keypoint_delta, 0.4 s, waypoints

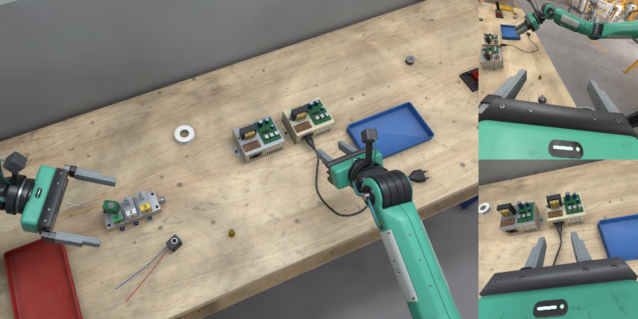R 221 861 473, -31 59 75, 92 -2 39, 45. L -246 724 272, 95 30 -9, -7 -8 -99, 110. Camera 978, 0 89 46, 100 -1 0

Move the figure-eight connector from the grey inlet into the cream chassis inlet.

done
